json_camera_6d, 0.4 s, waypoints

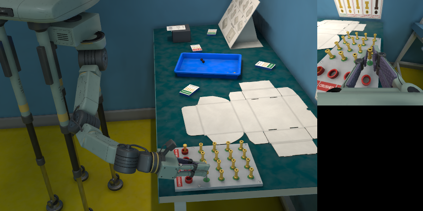R 135 196 1124, 94 14 30, 19 50 -84, 13. Base. Camera 839, -7 -85 -53
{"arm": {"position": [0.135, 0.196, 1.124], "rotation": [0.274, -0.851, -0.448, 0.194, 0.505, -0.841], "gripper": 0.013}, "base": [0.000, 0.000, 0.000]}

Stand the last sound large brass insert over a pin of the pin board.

{"arm": {"position": [0.137, 0.206, 1.130], "rotation": [0.274, -0.851, -0.448, 0.194, 0.505, -0.841], "gripper": 0.009}, "base": [0.000, 0.000, 0.000]}
